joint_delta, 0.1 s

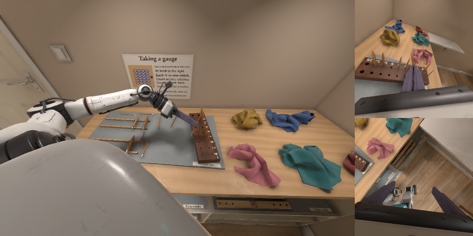R joints 6 114 34 134 -50 91 -109, 274 -280 331, 15 3 -99, -29 -95 -8, 128. L joints 5 74 -10 108 -63 48 -25, 482 267 161, 45 -71 -53, -59 -69 42, 4. Torso joints 388. Base. Head 42 41. Camera 132 57 545, 56 51 -66, 67 -74 0

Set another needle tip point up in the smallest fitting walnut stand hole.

L523432497476512535392496 E499500
